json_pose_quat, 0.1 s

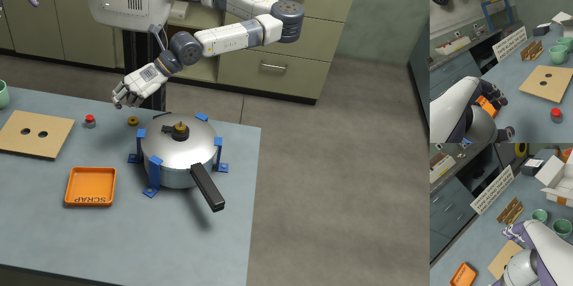R 483 -177 1155, 57 59 -58, 50 -80 -33, 96, tips 15 -12 123, 21 106 124, 4 106 125, -13 107 122, -28 104 102. L 521 112 958, 1 -41 -91, -81 53 -25, 36, tips 15 -21 124, 24 -72 125, 6 -72 125, -9 -40 65, -21 -39 60. Camera 1412 413 1777, -69 -3 -72, -14 99 9
{"right": {"position": [0.483, -0.177, 1.155], "rotation": [0.264, -0.871, -0.170, -0.377], "gripper": 0.096, "thumb": [0.015, -0.012, 0.123], "index": [0.021, 0.106, 0.124], "middle": [0.004, 0.106, 0.125], "ring": [-0.013, 0.107, 0.122], "little": [-0.028, 0.104, 0.102]}, "left": {"position": [0.521, 0.112, 0.958], "rotation": [0.088, 0.444, -0.871, 0.189], "gripper": 0.036, "thumb": [0.015, -0.021, 0.124], "index": [0.024, -0.072, 0.125], "middle": [0.006, -0.072, 0.125], "ring": [-0.009, -0.040, 0.065], "little": [-0.021, -0.039, 0.060]}}

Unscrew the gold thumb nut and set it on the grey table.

{"left": {"position": [0.527, 0.131, 0.968], "rotation": [0.078, 0.367, -0.911, 0.170], "index": [0.023, -0.071, 0.125], "middle": [0.007, -0.072, 0.125], "ring": [-0.010, -0.040, 0.065]}}
